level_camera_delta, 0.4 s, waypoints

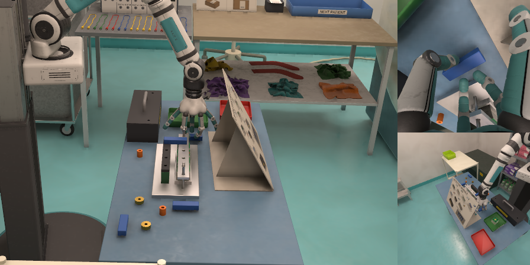R 13 945 1865, 0 100 0, 3 0 -100, 34, tips 0 -26 147, 95 -31 142, 15 20 146, -14 20 147, -101 -32 139. Base. Camera 1802, 2 45 89, 100 -4 0

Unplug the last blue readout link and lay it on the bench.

R473420483500500500501t500501499i516494488m501501500r500500500l488496490 B500500500
